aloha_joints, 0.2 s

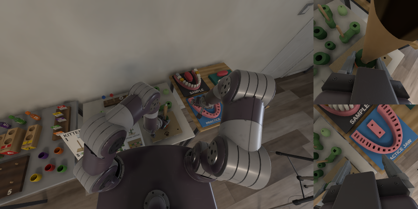R joints 20 -8 64 98 -34 0 34, 410 -321 236, 40 -15 -90, -35 -94 0, 94. L joints -42 35 46 104 2 -48 -1, 378 -88 134, 53 -44 -72, -65 -76 -2, 57. Torso joints 745. Base. Head -4 57. Camera 10 -6 888, 55 -4 -84, -7 -100 0
[-0.730, 0.618, 0.794, 1.811, 0.035, -0.845, -0.020, 0.61, 0.357, -0.140, 1.112, 1.717, -0.600, 0.007, 0.599, 1.00, 0.745, 0.000, 0.000, 0.000, -0.074, 0.990]

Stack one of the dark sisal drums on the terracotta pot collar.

[-0.728, 0.748, 0.816, 1.703, 0.031, -0.885, -0.017, 0.50, 0.357, -0.135, 1.108, 1.718, -0.600, 0.006, 0.599, 1.00, 0.745, 0.000, 0.000, 0.000, -0.074, 0.990]
